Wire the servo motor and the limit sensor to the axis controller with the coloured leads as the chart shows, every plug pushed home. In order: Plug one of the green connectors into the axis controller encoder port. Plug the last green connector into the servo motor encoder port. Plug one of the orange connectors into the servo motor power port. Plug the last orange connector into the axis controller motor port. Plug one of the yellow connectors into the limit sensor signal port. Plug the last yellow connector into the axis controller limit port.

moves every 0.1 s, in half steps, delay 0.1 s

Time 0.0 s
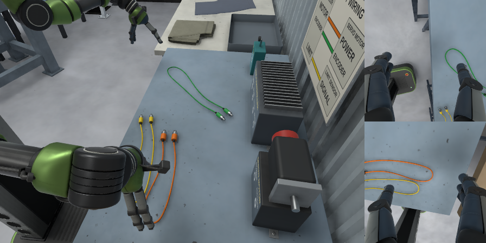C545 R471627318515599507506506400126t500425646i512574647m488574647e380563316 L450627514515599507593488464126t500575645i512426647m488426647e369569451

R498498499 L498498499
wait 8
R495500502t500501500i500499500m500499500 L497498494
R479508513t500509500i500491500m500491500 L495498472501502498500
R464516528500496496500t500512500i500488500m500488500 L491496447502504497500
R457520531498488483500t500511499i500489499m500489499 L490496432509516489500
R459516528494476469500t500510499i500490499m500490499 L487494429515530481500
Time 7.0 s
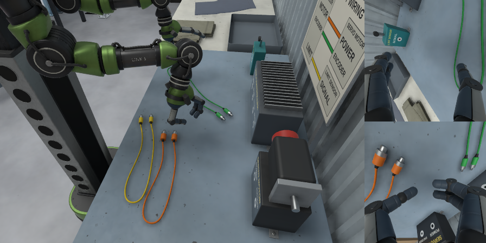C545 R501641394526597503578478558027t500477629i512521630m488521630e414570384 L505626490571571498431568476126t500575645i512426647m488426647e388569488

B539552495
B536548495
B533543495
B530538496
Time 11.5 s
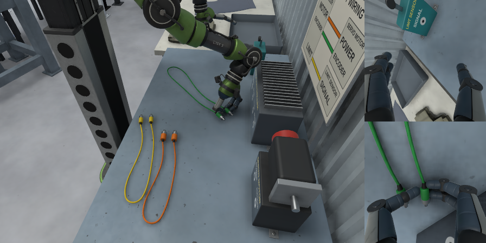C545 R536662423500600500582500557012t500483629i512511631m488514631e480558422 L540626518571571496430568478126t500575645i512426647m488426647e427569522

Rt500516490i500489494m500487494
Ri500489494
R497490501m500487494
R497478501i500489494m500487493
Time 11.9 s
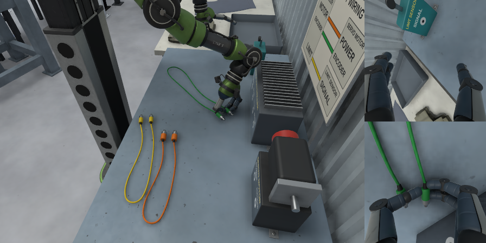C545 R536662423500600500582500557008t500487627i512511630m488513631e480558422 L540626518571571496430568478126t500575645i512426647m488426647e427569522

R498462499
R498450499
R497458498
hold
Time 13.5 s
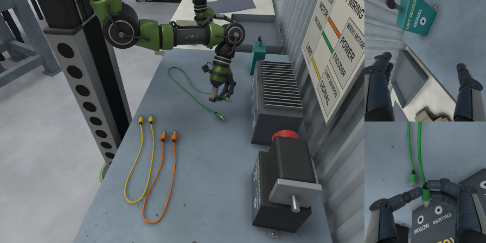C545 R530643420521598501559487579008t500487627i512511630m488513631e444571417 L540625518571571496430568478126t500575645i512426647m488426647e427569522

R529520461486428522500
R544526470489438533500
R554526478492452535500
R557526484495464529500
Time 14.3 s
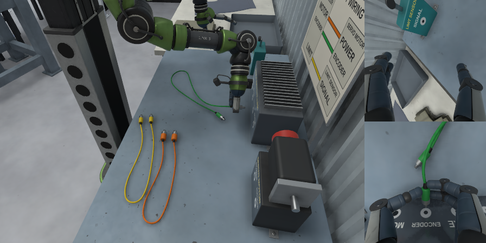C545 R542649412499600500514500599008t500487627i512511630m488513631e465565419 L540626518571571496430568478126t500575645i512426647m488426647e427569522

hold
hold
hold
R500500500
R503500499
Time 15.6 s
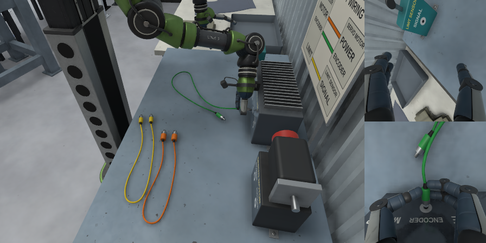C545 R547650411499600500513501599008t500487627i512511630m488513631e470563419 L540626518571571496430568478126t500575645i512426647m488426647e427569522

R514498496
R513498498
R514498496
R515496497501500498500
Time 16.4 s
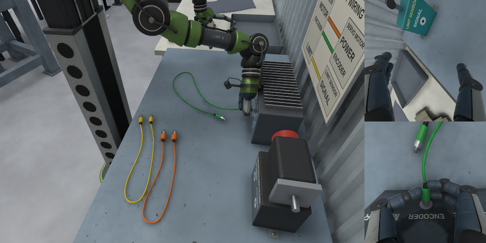C545 R550651410499600500513500599008t500487627i512511630m488513631e474561419 L540625518571571496430568478126t500575645i512426647m488426647e427569522

R524496495
R526496494
R500500500500500500500
R500498500
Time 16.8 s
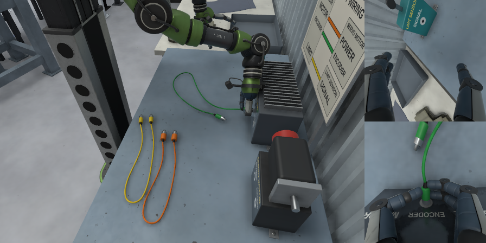C545 R551651410499600500513500599008t500487627i512511630m488513631e476560419 L540625519571571496431568478126t500575645i512426647m488426647e427569523

R500498500500500500500
hold
hold
hold
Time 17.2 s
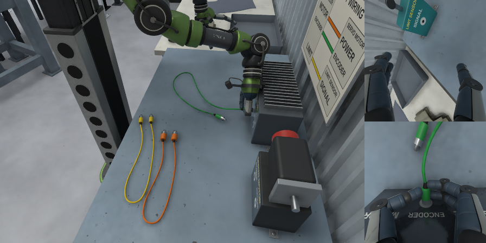C545 R550651410499600500513501599008t500487627i512511630m488513631e474561419 L540626518571571496430568478126t500575645i512426647m488426647e427569522

R497496501501500498500
R495496502
hold
R493498501
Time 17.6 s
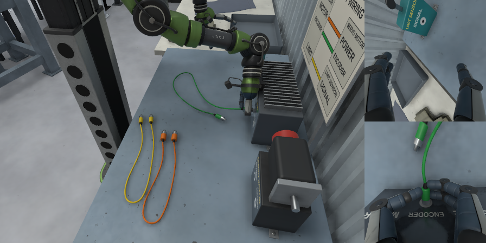C545 R550650410500600500513500599008t500487627i512511630m488513631e473562419 L540626518570571496430568478126t500575645i512426647m488426647e427569522

hold
hold
hold
R497498501
hold
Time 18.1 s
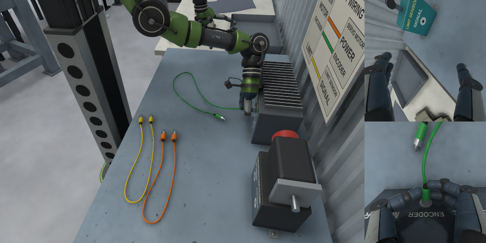C545 R550650410500600500513500599008t500487627i512511630m488513631e473562419 L540626518571571496430568478126t500575645i512426647m488426647e427568522

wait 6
Rt500512493
Rt500506496i500495496m500493495
Rt500496501i500505499m500503498
Rt500490503i500511501m500509500
Rt500489503i500512501m500509500
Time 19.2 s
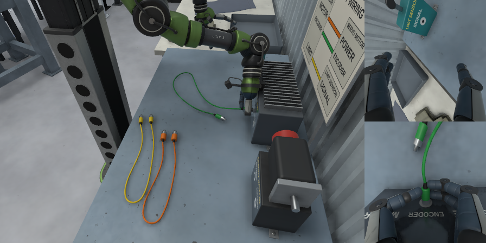C545 R550650410500600500513500599010t500486627i512512630m488514631e473562419 L540626518571571496430568478126t500575645i512426647m488426647e427568522

Ri500508501
Rt500497500m500503500
hold
R496494500
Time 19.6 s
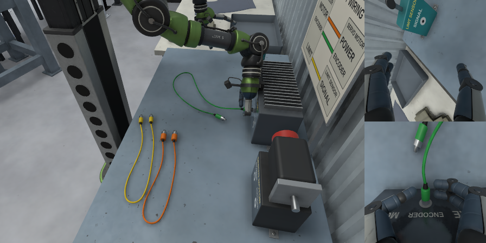C545 R550650410500600500513500599030t500476629i512523631m488523631e473562419 L540626518571571496430568478126t500575645i512426647m488426647e427569522

R483476502
R462458506499500497500
R439450511500506488500
R418452516500514479500
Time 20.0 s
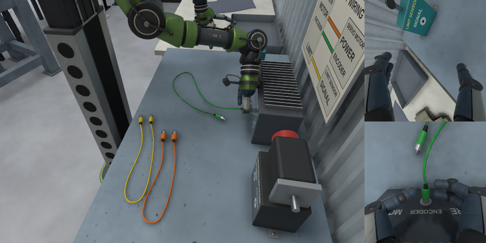C545 R546646411501600500514500599030t500476629i512523631m488523631e465565419 L540626518570571496430568478126t500575645i512426647m488426647e427568522

R408464517502524464500
R403476517506536457500i500499500m500499500
R403486517508550465500t500503499i500498499m500498499
R408492517511558481500t500500501i500499500m500499500
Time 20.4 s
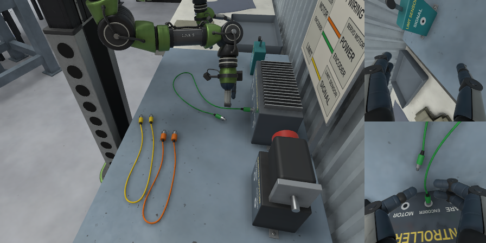C545 R534641413518598500526495596029t500476629i512523631m488523631e448570417 L540626518571571496430568478126t500575645i512426647m488426647e427569522

R421498513510556506500t500503499i500498499m500498499
R440504510510548524500t500500501i500500501m500500501
R468514505507536532500
R491520500504526530500
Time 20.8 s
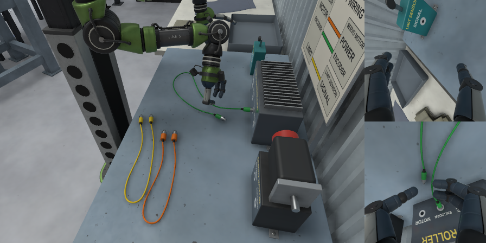C545 R522641415515599500555492583027t500478629i512522631m488522631e439571416 L540626518571571496430568478126t500575645i512426647m488426647e427569522

R514522496
R522518494500508512500
R519510495
R511504497
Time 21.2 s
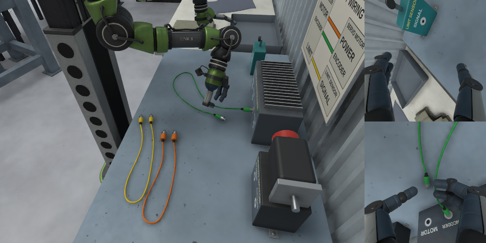C545 R524644415506600499561497579027t500477630i512522631m488522631e446570417 L540626518570571496430568478126t500575645i512426647m488426647e427569522

hold
hold
hold
R495520493504500500500
R493540484509500500500
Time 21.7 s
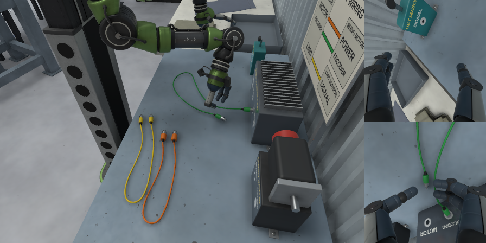C545 R525645415505600499561497579027t500477630i512522631m488522631e449570417 L540626518571571496430568478126t500575645i512426647m488426647e427569522

R493562484512500500500
R499570490512500500500
R504566500510500499500
R508558509
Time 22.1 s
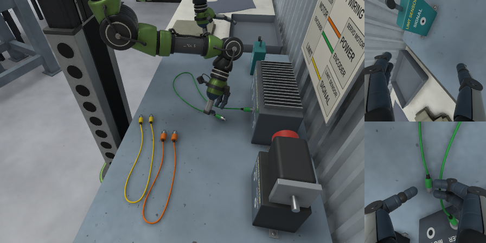C545 R524654413505600505561493579027t500477630i512522631m488522631e452569416 L540626518571571496430568478126t500575645i512426647m488426647e427569522

R508542514
R507530513
R504516509i500500499m500500499
hold
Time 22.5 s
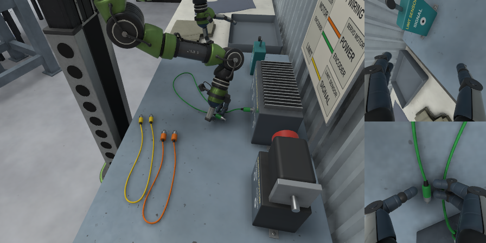C545 R526661414505600507561491579027t500477630i512522631m488522631e455569417 L540626518571571496430568478126t500575645i512426647m488426647e427569522

hold
Rt500504500i500496500m500496500
Ri500495500
Rt500504500m500496500
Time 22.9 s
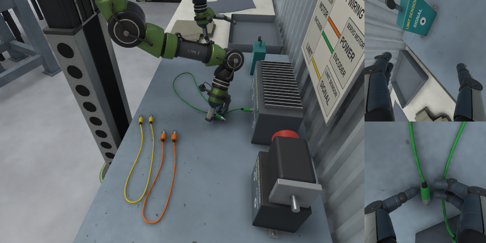C545 R526661415505600507561491579025t500479629i512521630m488521630e456568417 L540626518571571496430568478126t500575645i512426647m488426647e427569522

Rt500504501i500495500m500496501
Rt500504501i500495500m500496501
Rt500504501i500495500m500496500
Rt500499501i500495500m500499500
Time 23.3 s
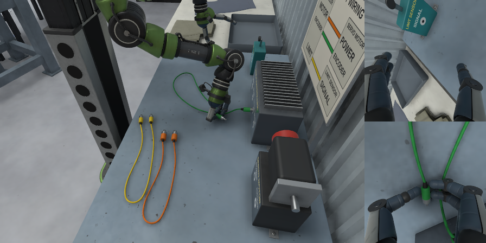C545 R526661415505600507561491579014t500485629i512515630m488516631e456568417 L540626518571571496430568478126t500575645i512426647m488426647e427569522

Ri500495500
Rt500503499i500498499m500497499
Rt500509495i500495496m500492496
Rt500515491i500491494m500488494
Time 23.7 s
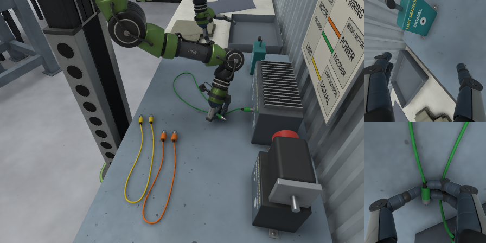C545 R526661415506600507561491579010t500486629i512511631m488515631e456568417 L540626518571571496430568478126t500575645i512426647m488426647e427569522

Rt500515490i500489493m500487493
R497498501i500489494
R497490501
R497478501t500513492
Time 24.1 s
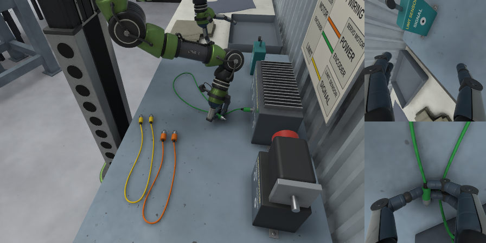C545 R526662415505600507561491579007t500488627i512511630m488514630e456568417 L540626518571571496430568478126t500575645i512426647m488426647e427569522

R498458499499500497500
R498438499498500495500
R498420499499500493500
R497410501499500493500
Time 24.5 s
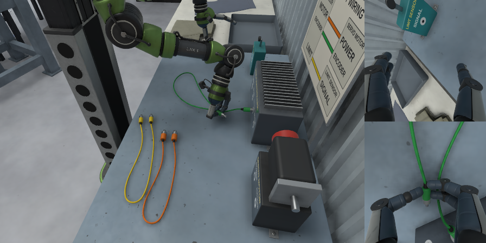C545 R526655415507600507561490579007t500488627i512511630m488514630e451570417 L540626518571571496430568478126t500575645i512426647m488426647e427569522

R496416500
R497430501500500496500
R498454499
hold
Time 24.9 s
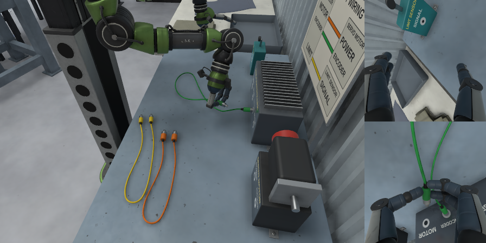C545 R526643415510599507560488579007t500488627i512511630m488514630e446571416 L540626518571571496430568478126t500575645i512426647m488426647e427569522

R498490499
hold
hold
hold
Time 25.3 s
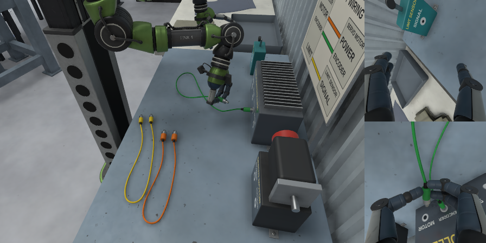C545 R526641415511599507560488579007t500488627i512511630m488514630e446571416 L540626518571571496430568478126t500575645i512426647m488426647e427569522

B500496500
B500485500
B500470499
B500457499
B500448499
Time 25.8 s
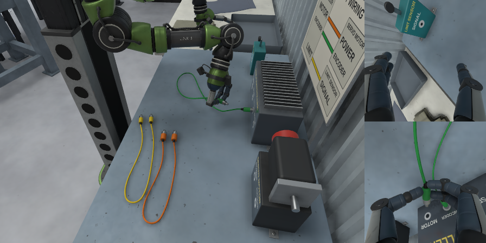C545 R525640408510599506560489579007t500488627i512511630m488514630e444571405 L539626512570571496430568477126t500575645i512426647m488426647e425569512

B500445499
B500448498
B500458498
B500473499
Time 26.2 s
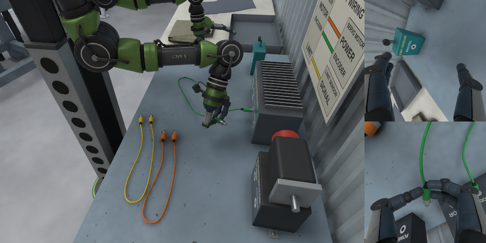C545 R520641386511599507561488578007t500488627i512511630m488514630e440571389 L535625489571571496430568479126t500575645i512426647m488426647e422569495

B500489500
hold
hold
hold
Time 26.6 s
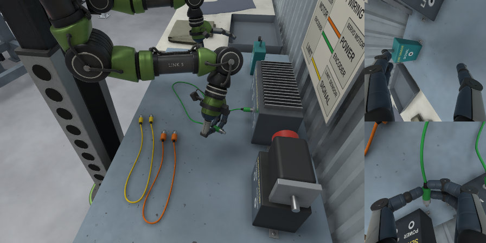C545 R519641379511599507561488578007t500488627i512511630m488514630e439571382 L534625483571571496430568478126t500575645i512426647m488426647e421569488

hold
hold
hold
hold
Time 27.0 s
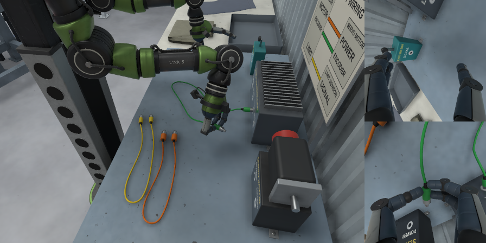C545 R519641380511599507561488578007t500488627i512511630m488514630e439571382 L534625483571571496430568478126t500575645i512426647m488426647e420569488

hold
hold
hold
hold
